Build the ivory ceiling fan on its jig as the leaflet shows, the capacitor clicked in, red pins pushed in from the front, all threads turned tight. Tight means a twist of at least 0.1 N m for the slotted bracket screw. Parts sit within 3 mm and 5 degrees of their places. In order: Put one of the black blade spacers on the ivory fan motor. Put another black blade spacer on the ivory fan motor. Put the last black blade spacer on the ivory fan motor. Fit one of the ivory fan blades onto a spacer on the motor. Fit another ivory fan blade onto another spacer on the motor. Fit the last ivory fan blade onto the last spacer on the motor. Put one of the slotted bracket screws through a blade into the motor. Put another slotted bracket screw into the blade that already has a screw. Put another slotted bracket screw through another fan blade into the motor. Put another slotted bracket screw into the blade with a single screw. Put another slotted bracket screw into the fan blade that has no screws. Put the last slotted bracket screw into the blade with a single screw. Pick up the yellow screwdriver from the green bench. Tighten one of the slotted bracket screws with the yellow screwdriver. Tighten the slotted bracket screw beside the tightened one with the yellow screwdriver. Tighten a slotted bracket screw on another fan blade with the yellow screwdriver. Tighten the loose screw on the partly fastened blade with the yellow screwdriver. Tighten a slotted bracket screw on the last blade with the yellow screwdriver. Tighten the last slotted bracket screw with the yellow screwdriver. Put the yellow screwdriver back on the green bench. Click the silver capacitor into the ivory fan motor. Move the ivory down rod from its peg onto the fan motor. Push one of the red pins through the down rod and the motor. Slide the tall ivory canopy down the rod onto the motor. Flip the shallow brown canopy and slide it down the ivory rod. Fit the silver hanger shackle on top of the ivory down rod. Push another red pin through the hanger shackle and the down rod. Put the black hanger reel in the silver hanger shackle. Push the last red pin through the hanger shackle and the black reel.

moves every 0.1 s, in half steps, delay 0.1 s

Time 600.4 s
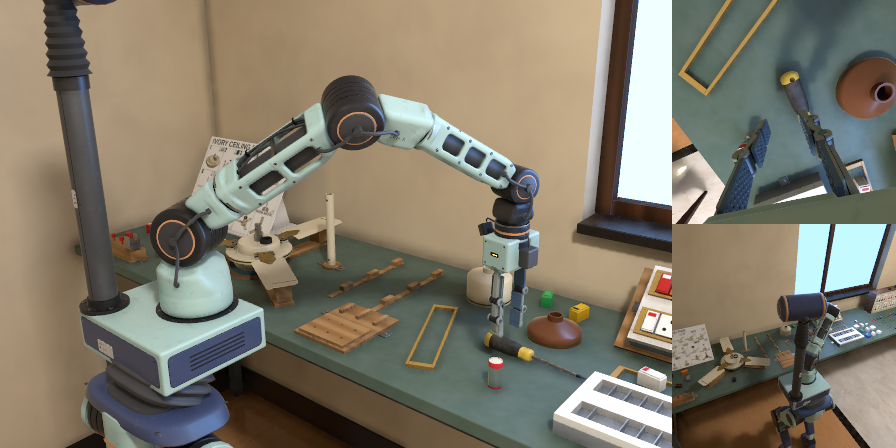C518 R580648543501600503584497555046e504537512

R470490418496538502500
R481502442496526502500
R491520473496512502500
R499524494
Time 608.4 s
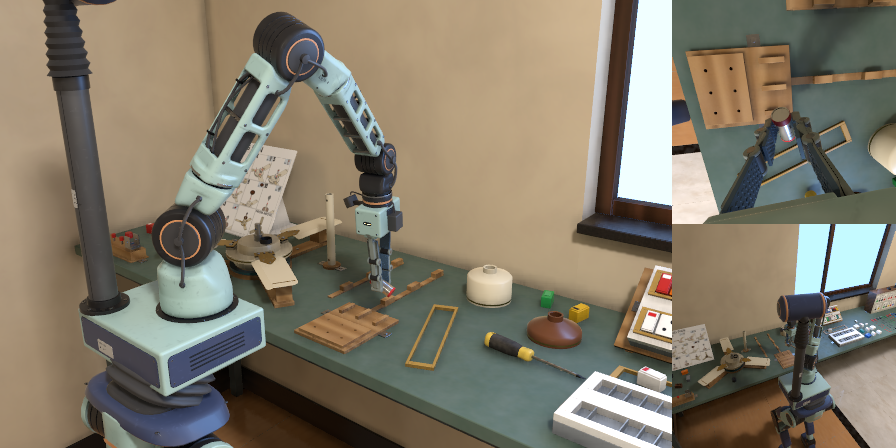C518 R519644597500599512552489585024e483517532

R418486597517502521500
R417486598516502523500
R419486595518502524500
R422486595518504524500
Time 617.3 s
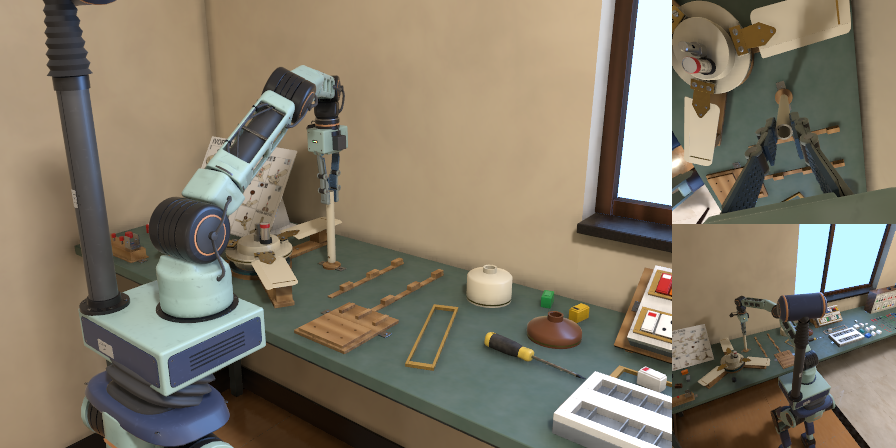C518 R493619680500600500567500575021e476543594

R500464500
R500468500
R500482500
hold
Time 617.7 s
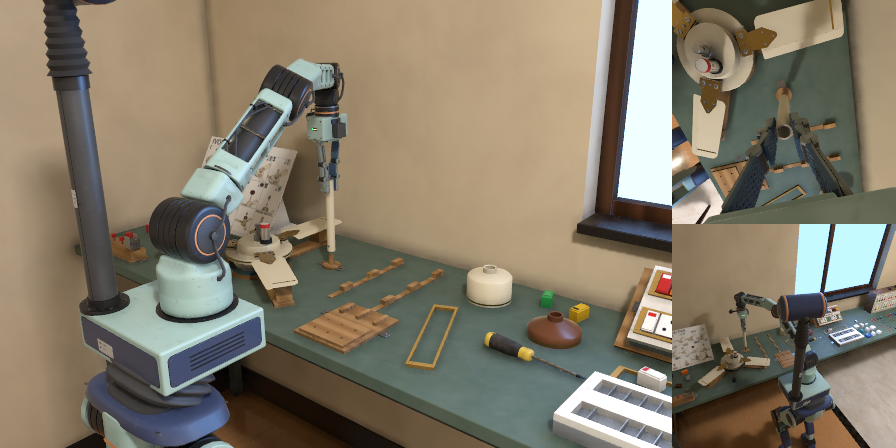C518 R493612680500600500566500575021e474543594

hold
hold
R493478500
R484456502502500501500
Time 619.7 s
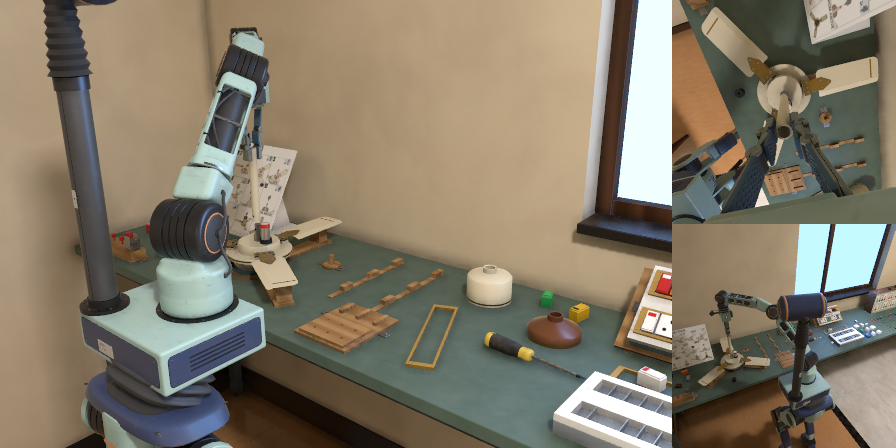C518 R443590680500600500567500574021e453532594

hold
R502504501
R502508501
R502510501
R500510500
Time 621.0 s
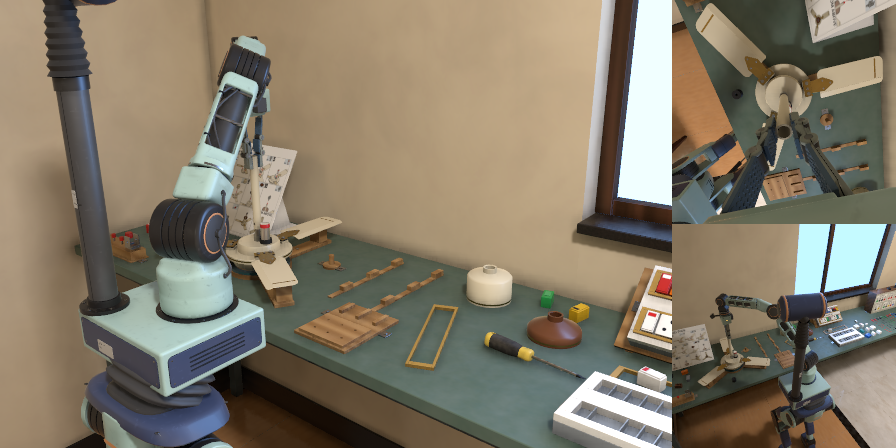C518 R444596681500600500567500574021e455532594

R500510500
R500508500
R500510500
R500510500
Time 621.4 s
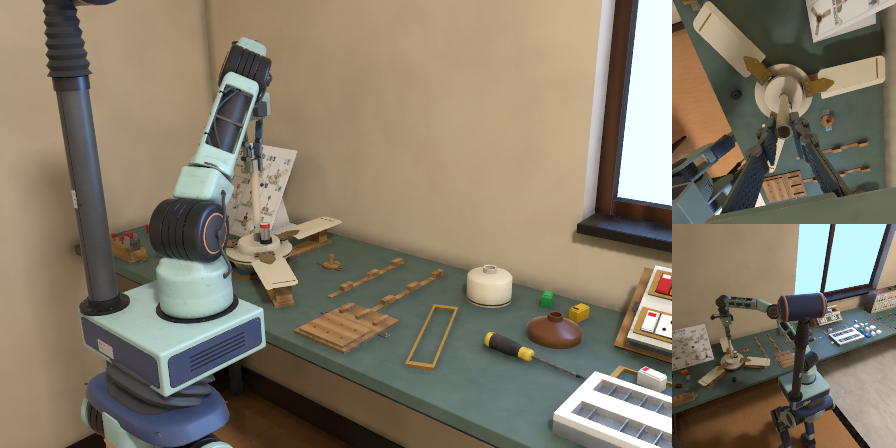C518 R444598681500600500567500574021e455532594

hold
hold
R498500499500500500515
hold
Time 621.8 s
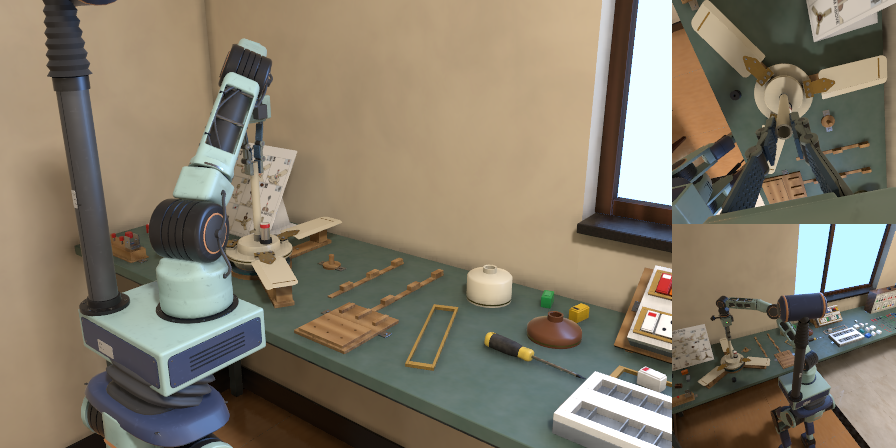C518 R444600681500600500567500574021e455532594

R500500500
hold
hold
R500484500
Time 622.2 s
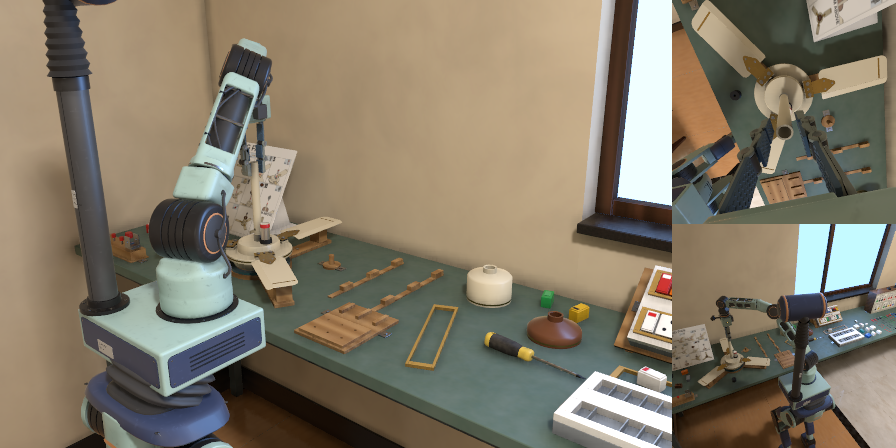C518 R444600681500600500567500574036e455532594

R498462499
R497448501504500501500
R492446505506500502486
R468472520511504502500
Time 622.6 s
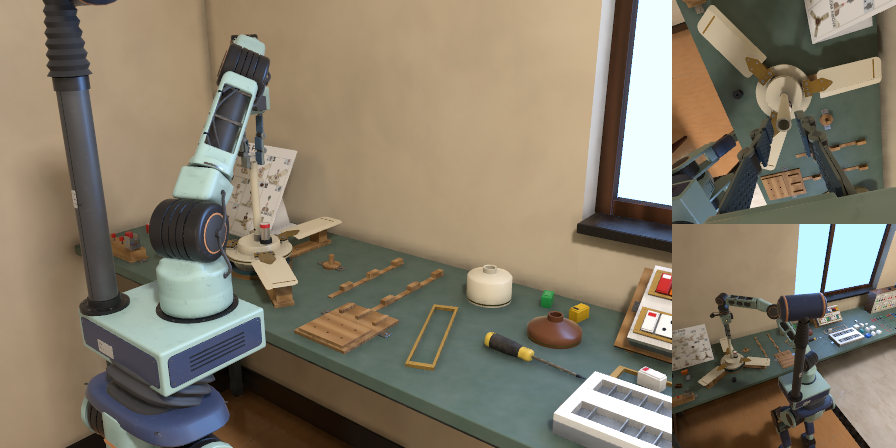C518 R443591681499600502567499574036e453530593

R437508542518508502500
R413532553521510501500
R403540554519510503500
R398546550517510506500
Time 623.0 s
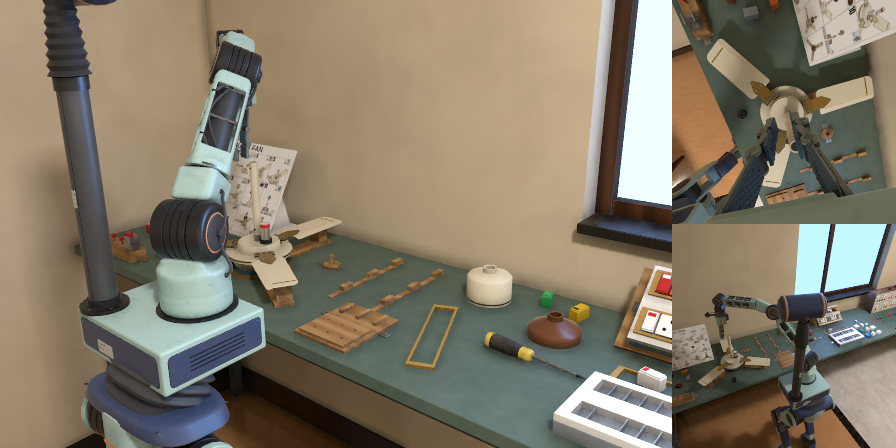C518 R429593690498599514572492569022e447531595

R398552546516510505500
R399554544516512505500
R397552540514512507500
R397554538512512508500
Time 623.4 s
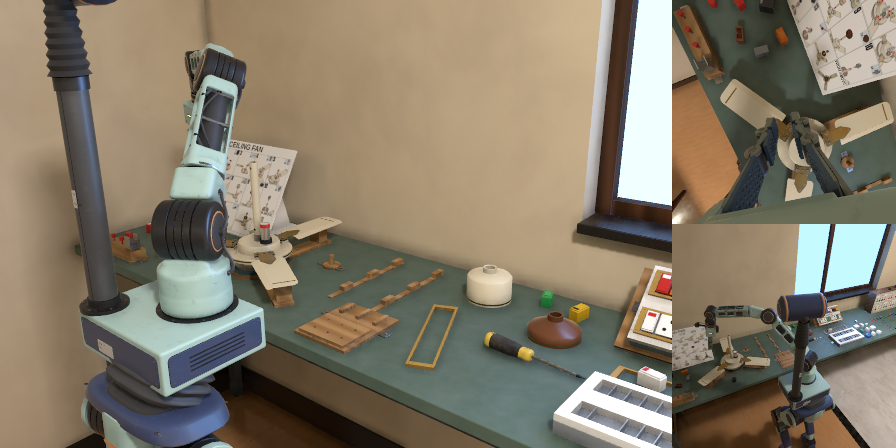C518 R406604700496597525578487562022e437536600

R397556538512510508500
R396558535513510509500
R398556529513512509500
R397556526511514509500
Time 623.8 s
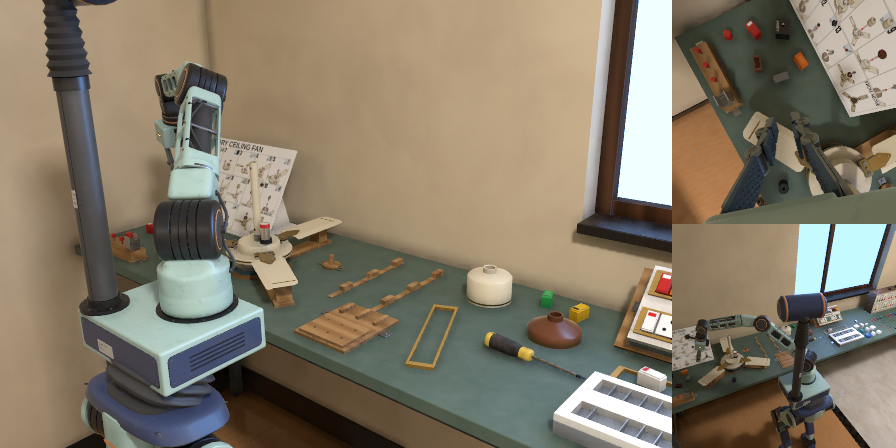C518 R384616707493594533583487554022e425544605

R395560525511514509500e444552523
R399560523510512511500e445554519
R399560520508512513500e436558513
R398562517508514513500e434564510
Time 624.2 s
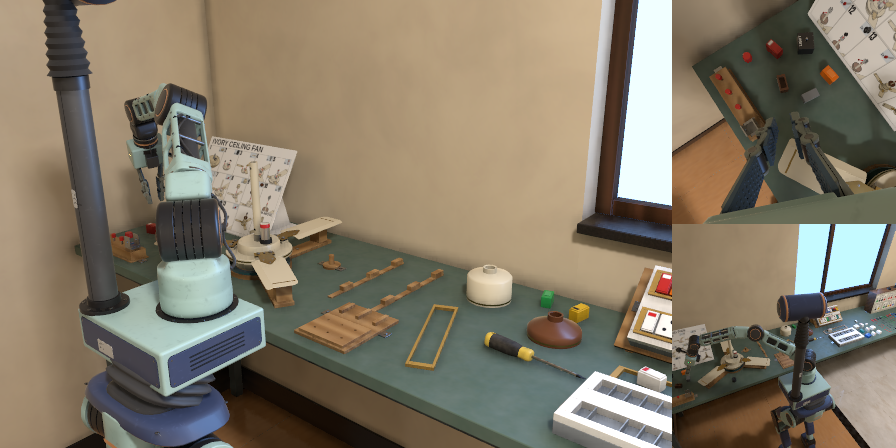C518 R364628712490592539588490546022e415553609

R400564514508516513500
R414558511509514515500
R429552506509514515500
R461544505505510510500
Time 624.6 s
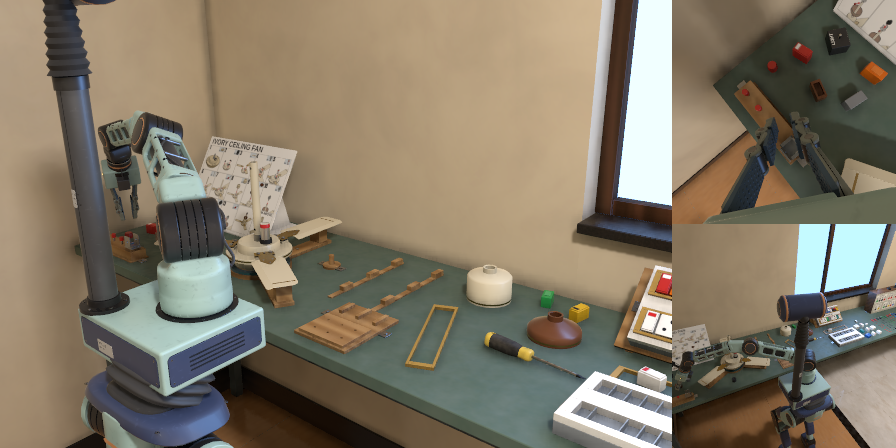C518 R341642715486588546594498534022e399570610

R483538503
R499524502502500501500
R500508500
hold
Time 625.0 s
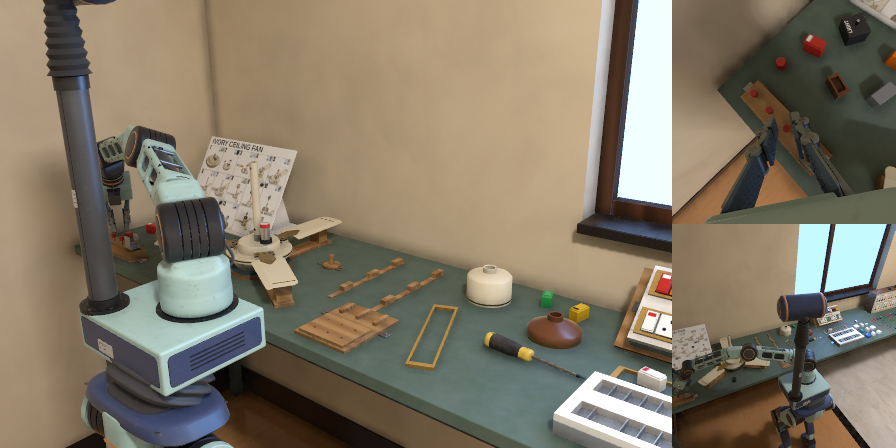C518 R337649715484586548595500531022e398573610

hold
R500514500
R500526500
R500532500
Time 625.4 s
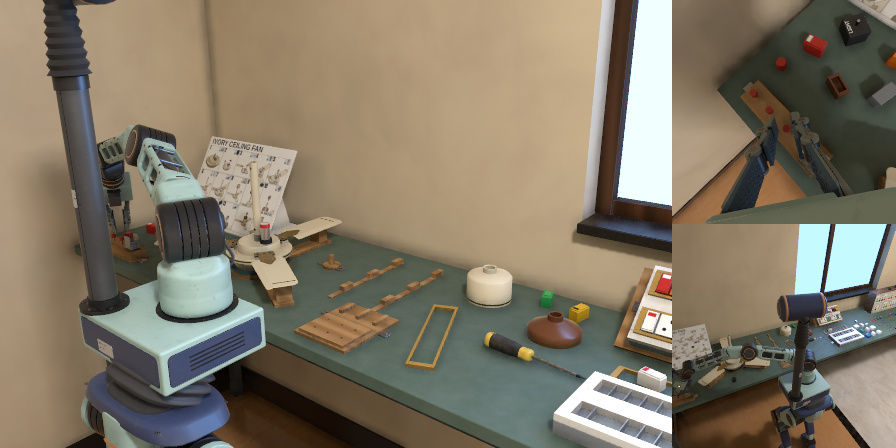C518 R337650715484586548595500531022e398573610

R499528497
R499516497497500501500
R500504500
R502500501500500500500
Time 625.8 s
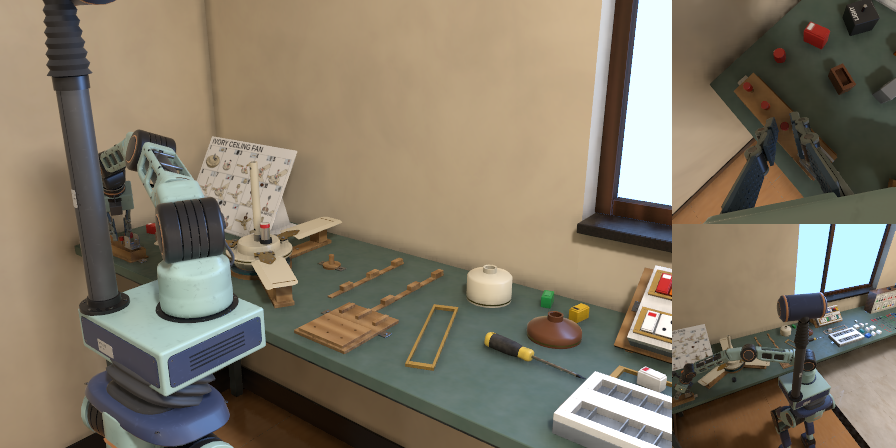C518 R337655715484587547595501531022e397576611

R500500500
R500500500500500500486
hold
hold
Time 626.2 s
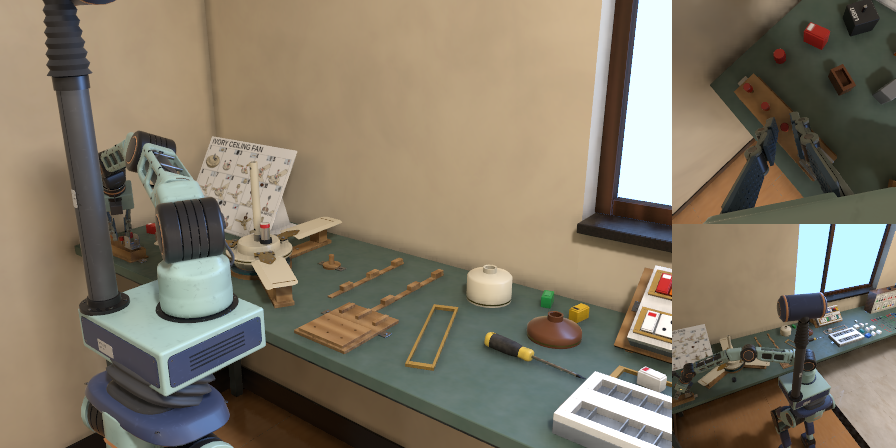C518 R337655715484587547595500531020e397576611

hold
hold
R500500500500500500495
R500494500
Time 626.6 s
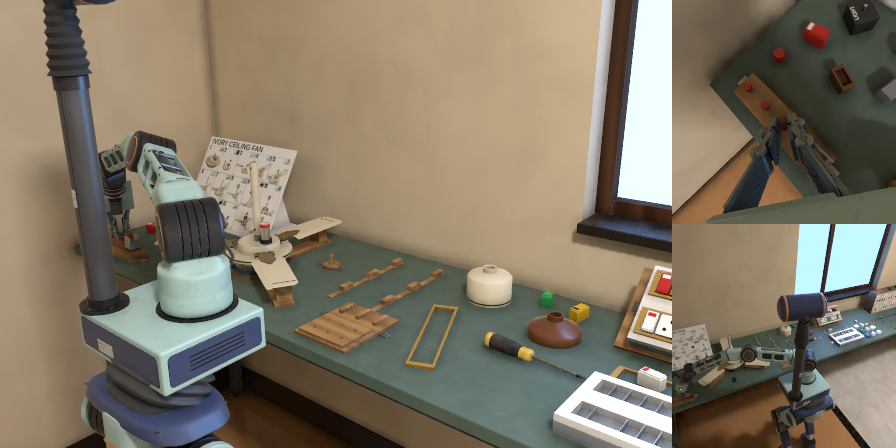C518 R337656715484587547595500531012e397576611

R500482500
R500474500
R500470500
R500474500
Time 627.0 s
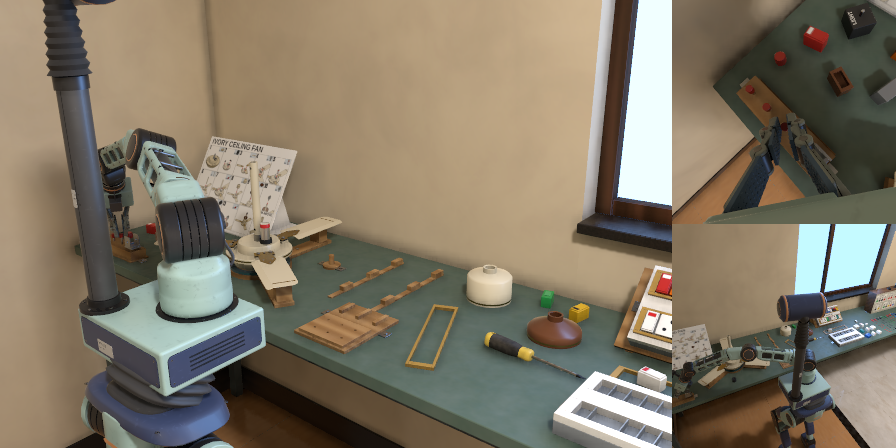C518 R337652715484587547595500531012e398574610

R500476500
R500482500
hold
hold
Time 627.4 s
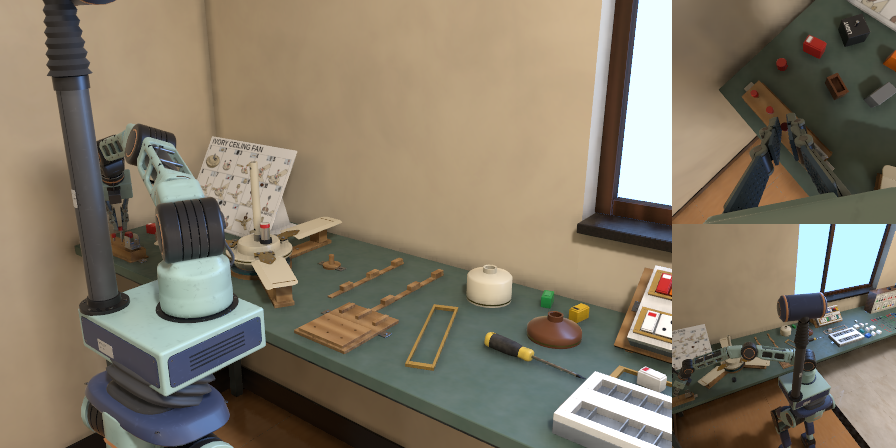C518 R337647715484587547595500531012e398572610

hold
R502494501504488491500
R506486502507476478500
R519478500510468466500
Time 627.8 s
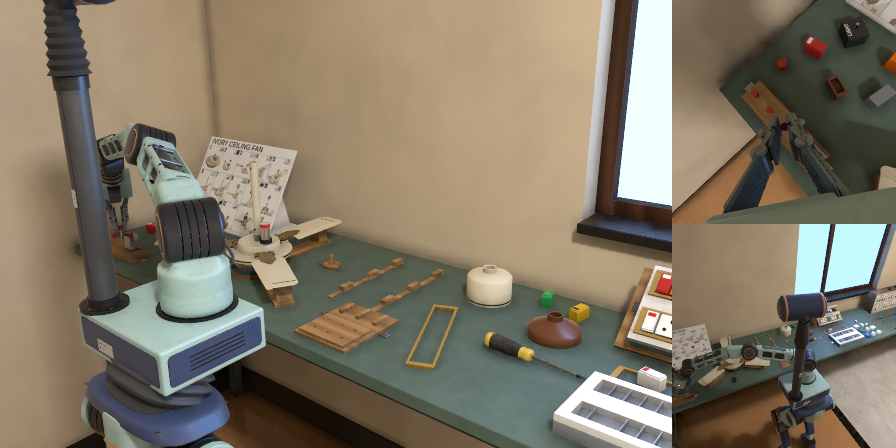C518 R338646715485586548593495537012e397572610

R534478499511464457500
R549478494508462451500
R560480489503462447500
R570484481497462446500
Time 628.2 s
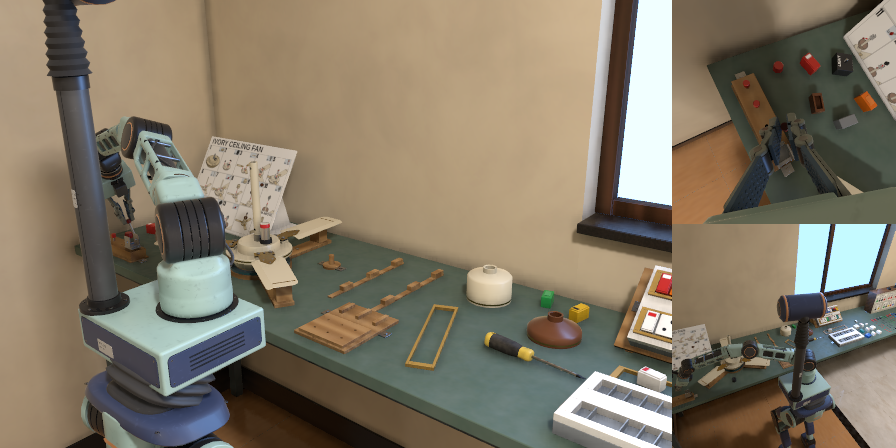C518 R346641714500585552572464559012e397565607

R574490474493464445500
R577492469488464445500
R579494463484466447500
R585496458482466447500e520464491
